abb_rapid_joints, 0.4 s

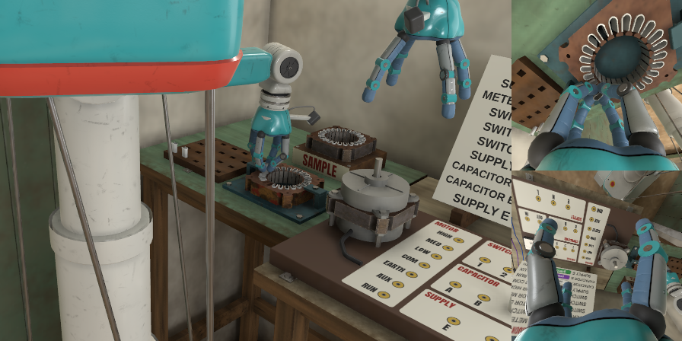R joints 82 22 -80 88 84 -82 -8, 418 -7 322, 0 0 -100, 0 100 0, 126, tips 0 -73 123, 72 0 123, 0 72 123, -72 0 123. L joints 5 6 14 84 3 -94 119, 345 387 55, -6 1 -100, 66 -75 -5, 7, tips 0 10 122, 5 0 122, 0 -10 122, -9 0 123. Torso joints 682. Base. Camera -24 -689 534, 28 87 -40, 96 -28 6
T_ROB_R: MoveAbsJ [81.9,21.6,-79.8,87.9,84.0,-82.2,-7.8], vmax, fine, tool0;
T_ROB_R: g_MoveTo 126.1;
T_ROB_R: Set_thumb [0.0,-72.6,123.2];
T_ROB_R: Set_index [72.4,0.0,123.3];
T_ROB_R: Set_middle [0.0,72.4,123.3];
T_ROB_R: Set_ring [-72.4,0.0,123.3];
T_ROB_L: MoveAbsJ [5.1,5.9,13.6,84.3,3.2,-94.0,118.8], vmax, fine, tool0;
T_ROB_L: g_MoveTo 7.0;
T_ROB_L: Set_thumb [0.0,10.4,122.0];
T_ROB_L: Set_index [5.4,0.0,122.0];
T_ROB_L: Set_middle [0.0,-9.9,122.4];
T_ROB_L: Set_ring [-9.0,0.0,122.5];
Set_torso [681.7];
Set_base [0.0,0.0,0.0];

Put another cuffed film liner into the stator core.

T_ROB_R: MoveAbsJ [82.0,21.4,-79.7,87.5,84.1,-82.3,-7.9], vmax, fine, tool0;
T_ROB_L: MoveAbsJ [5.1,5.8,13.6,82.8,3.2,-92.8,118.8], vmax, fine, tool0;
T_ROB_L: g_MoveTo 0.0;
T_ROB_L: Set_thumb [0.0,-9.4,109.2];
T_ROB_L: Set_index [-21.5,0.0,100.1];
T_ROB_L: Set_middle [0.0,19.1,100.5];
T_ROB_L: Set_ring [20.9,0.0,99.7];
Set_base [0.1,0.0,0.0];
